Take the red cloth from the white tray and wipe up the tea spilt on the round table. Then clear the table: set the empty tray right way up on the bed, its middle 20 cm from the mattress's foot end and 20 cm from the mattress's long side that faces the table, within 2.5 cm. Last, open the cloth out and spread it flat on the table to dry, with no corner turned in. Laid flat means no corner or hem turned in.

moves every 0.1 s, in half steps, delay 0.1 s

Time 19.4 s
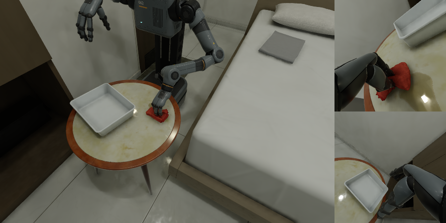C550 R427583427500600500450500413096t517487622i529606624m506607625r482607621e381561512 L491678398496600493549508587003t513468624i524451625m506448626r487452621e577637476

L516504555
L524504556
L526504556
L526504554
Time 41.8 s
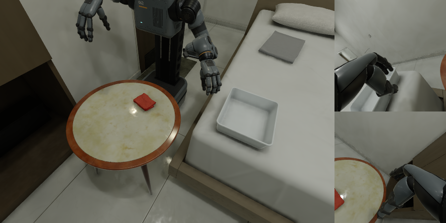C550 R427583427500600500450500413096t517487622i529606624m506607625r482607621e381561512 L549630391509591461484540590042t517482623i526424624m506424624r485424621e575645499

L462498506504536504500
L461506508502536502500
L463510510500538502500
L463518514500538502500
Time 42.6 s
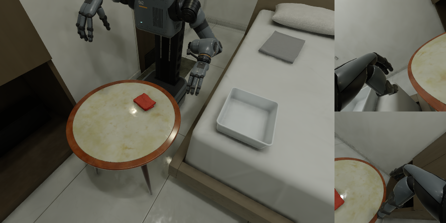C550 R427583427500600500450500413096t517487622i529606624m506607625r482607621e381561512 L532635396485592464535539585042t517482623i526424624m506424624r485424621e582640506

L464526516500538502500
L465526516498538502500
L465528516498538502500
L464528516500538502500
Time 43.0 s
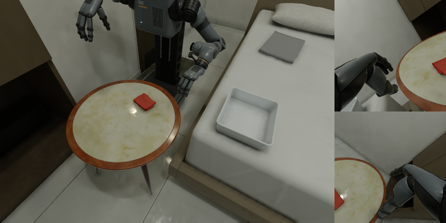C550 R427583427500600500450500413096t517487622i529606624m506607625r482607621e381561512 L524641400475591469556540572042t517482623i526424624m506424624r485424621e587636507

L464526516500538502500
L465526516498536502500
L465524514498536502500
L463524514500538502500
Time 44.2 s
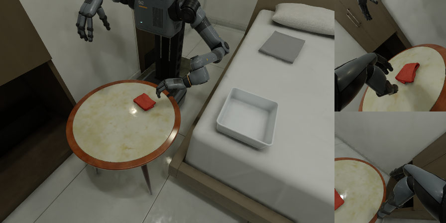C550 R427583427500600500450500413096t517487622i529606624m506607625r482607621e381561512 L499658411456590497590544505042t517482623i526424624m506424624r485424621e587632487

hold
hold
hold
hold
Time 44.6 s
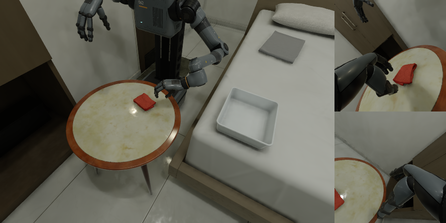C550 R427583427500600500450500413096t517487622i529606624m506607625r482607621e381561512 L498659412456590499590544500042t517482623i526424624m506424624r485424621e585633485

hold
hold
L500502500
hold
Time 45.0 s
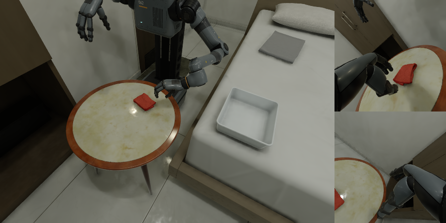C550 R427583427500600500450500413096t517487622i529606624m506607625r482607621e381561512 L498659412456590499590544500042t517482623i526424624m506424624r485424621e585633485

hold
hold
L475534491502500500500t500496500i500503500m500503500r500504500
L450566483i500501500m500501500
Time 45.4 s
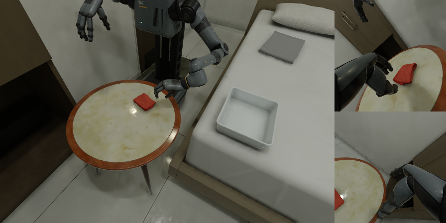C550 R427583427500600500450500413096t517487622i529606624m506607625r482607621e381561512 L497660411456590499590544501042t517482623i526424624m506424624r485424621e585633485

L452570485t501486498i500506500m500503500
L467556491500500500500t500499500i500502500m500503500
L478542498t500493499i500505500
L482534500t499505501i500500501
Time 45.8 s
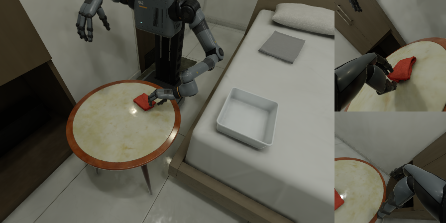C550 R427583427500600500450500413096t517487622i529606624m506607625r482607621e381561512 L488674409456590501590544501030t517474623i526429624m506427624r485428621e578638480

L480526500i500499500
L478514498
L486504500
hold
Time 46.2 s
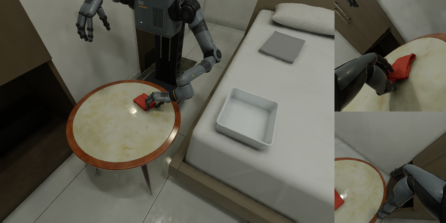C550 R427583427500600500450500413096t517487622i529606624m506607625r482607621e381561512 L483679409456590500590544501032t517477623i526428624m506428624r485428621e575640479

Lt500502500
hold
Lt500498500i500502500m500502500r500503500
Lt500496500i500504500m500504500r500505500
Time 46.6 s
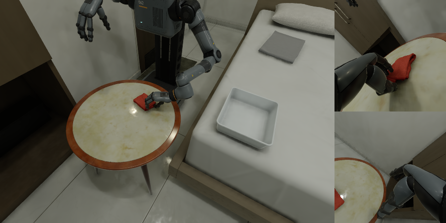C550 R427583427500600500450500413096t517487622i529606624m506607625r482607621e381561512 L483679409456590500590544501032t517477623i526428624m506428624r485428621e575640479

hold
Lt500497500i500504500m500504500r500505500
Lt500497500i500504500m500504500r500505500
Li500504500m500504500r500505500
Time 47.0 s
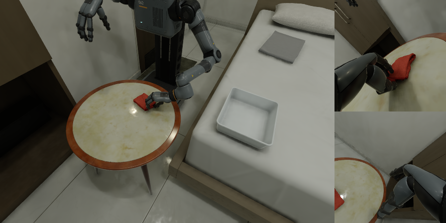C550 R427583427500600500450500413096t517487622i529606624m506607625r482607621e381561512 L483679409456590500590544501024t517473623i525433624m506433624r486434621e575640479

Lt500497500i500504500m500504500r500505500
Lt500497500i500504500m500504500r500505500
Lt500497500i500504500m500504500r500505500
Lt500497500i500504500m500504500r500505500
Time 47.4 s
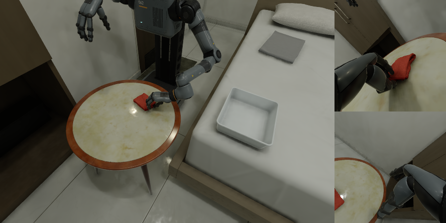C550 R427583427500600500450500413096t517487622i529606624m506607625r482607621e381561512 L483679409456590500590544501016t517470623i525438624m506438624r486440621e575640479

Lt500496500i500504500m500504500r500505500
Li500504500m500504500r500505500
Lt500496500i500504500m500504500r500505500
Lt500496500i500504500m500504500r500505500
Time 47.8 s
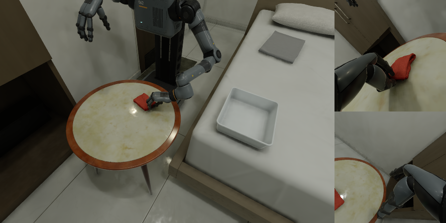C550 R427583427500600500450500413096t517487622i529606624m506607625r482607621e381561512 L483679409456590500590544501007t517466623i524442625m506443624r487446621e575640479

Lt500496500i500505500m500504500r500505500
Lt500496500i500505500m500505500
Lt500496500i500505500m500505500
Lt500496500i500505499m500505500r500501500
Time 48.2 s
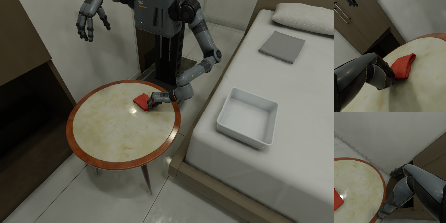C550 R427583427500600500450500413096t517487622i529606624m506607625r482607621e381561512 L483679409456590500590544501000t517461623i524447625m506448624r487452621e575640479

Lt500496500i500505499m500504500
Lt500495500
Lt500493500
Lt501494498
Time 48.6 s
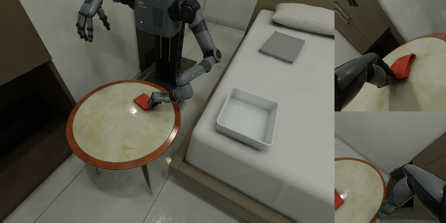C550 R427583427500600500450500413096t517487622i529606624m506607625r482607621e381561512 L483679409456590500590544501000t516461625i524449625m506451625r487452621e575640479

Lt502486495i499508497m500505498
Lt503480492i499512495m500507497
Lt503478491i499513494m500507496
hold
